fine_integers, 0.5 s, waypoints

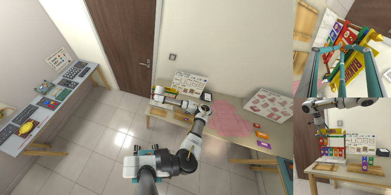R 677 -177 267, 48 -15 -86, 82 -26 50, 18, tips 0 -15 200, 14 8 200, -13 8 200. Base. Camera 48 -10 1196, 53 -1 -85, -3 -100 0
67718,-17710,26746,21624,15895,4295,1831,0,-1508,19978,1394,797,19994,-1339,788,19957,0,0,0

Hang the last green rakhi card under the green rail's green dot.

63848,-17403,26548,21684,15949,4215,2109,0,-1708,19978,1414,797,19995,-1439,888,19957,-3,0,0
